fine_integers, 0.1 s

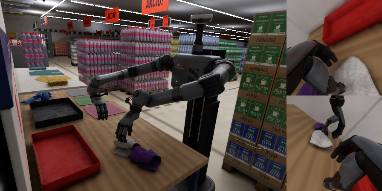R 610 -233 97, 6 34 -94, 15 93 34, 50, tips 17 13 123, 27 80 125, 6 80 125, -16 80 121. L 604 9 81, 0 0 -100, -96 -29 0, 54, tips 16 -12 124, 27 -82 125, 6 -82 125, -16 -82 121. Base. Camera 1026 654 537, -61 -74 -29, -78 63 4
61009,-23287,9657,2465,30524,5364,5015,1658,1337,12330,2655,7985,12456,560,8020,12461,-1555,8000,12093,60388,875,8107,-25269,18660,0,5376,1643,-1165,12375,2674,-8180,12459,560,-8202,12469,-1574,-8209,12074,0,0,0

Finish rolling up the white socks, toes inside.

61021,-23286,9640,2467,30527,5364,5047,1664,1313,12330,2620,8006,12456,560,8025,12457,-1520,8021,12095,60888,799,7790,-25673,18615,347,5273,1643,-1265,12375,2674,-8080,12459,560,-8102,12469,-1574,-8109,12074,-2,1,0
